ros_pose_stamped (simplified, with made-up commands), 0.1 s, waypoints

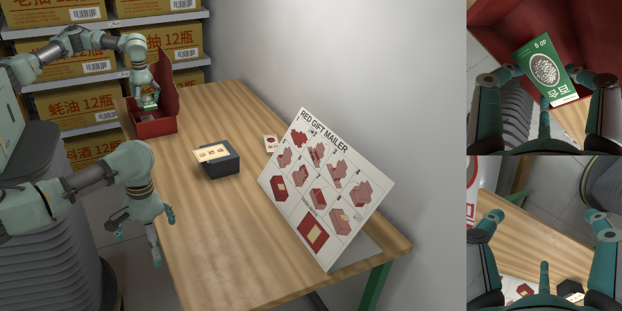R 493 -406 138, 1 -1 -100, -21 98 -2, 136, tips 0 -76 147, 66 38 147, -65 38 147. L 485 387 113, 0 0 -100, 98 20 0, 70, tips 0 45 146, 37 -21 146, -36 -20 146. Base. Camera 566 -1055 828, 17 80 -58, 98 -20 0
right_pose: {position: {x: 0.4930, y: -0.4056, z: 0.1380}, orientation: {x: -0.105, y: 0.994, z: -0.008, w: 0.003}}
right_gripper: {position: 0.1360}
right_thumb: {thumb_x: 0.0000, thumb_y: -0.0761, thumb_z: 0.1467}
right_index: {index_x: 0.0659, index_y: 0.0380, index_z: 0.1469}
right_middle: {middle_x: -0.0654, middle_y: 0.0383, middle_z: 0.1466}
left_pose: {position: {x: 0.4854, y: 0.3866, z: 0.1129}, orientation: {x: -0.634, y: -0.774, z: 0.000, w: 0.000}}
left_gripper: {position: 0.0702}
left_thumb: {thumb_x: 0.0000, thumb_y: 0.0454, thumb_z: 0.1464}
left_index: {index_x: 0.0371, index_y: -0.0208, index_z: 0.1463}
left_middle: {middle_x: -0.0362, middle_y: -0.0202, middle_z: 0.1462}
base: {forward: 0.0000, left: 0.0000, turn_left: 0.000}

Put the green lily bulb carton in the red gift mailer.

right_pose: {position: {x: 0.4929, y: -0.4066, z: 0.1377}, orientation: {x: -0.105, y: 0.994, z: -0.008, w: 0.001}}
right_gripper: {position: 0.1363}
right_thumb: {thumb_x: 0.0000, thumb_y: -0.0761, thumb_z: 0.1468}
right_index: {index_x: 0.0647, index_y: 0.0374, index_z: 0.1469}
right_middle: {middle_x: -0.0648, middle_y: 0.0376, middle_z: 0.1469}
left_pose: {position: {x: 0.4854, y: 0.3866, z: 0.0829}, orientation: {x: -0.636, y: -0.771, z: -0.002, w: 0.001}}
left_gripper: {position: 0.0559}
left_thumb: {thumb_x: 0.0000, thumb_y: 0.0338, thumb_z: 0.1445}
left_index: {index_x: 0.0305, index_y: -0.0126, index_z: 0.1444}
left_middle: {middle_x: -0.0308, middle_y: -0.0130, middle_z: 0.1452}
base: {forward: 0.0002, left: -0.0006, turn_left: 0.000}
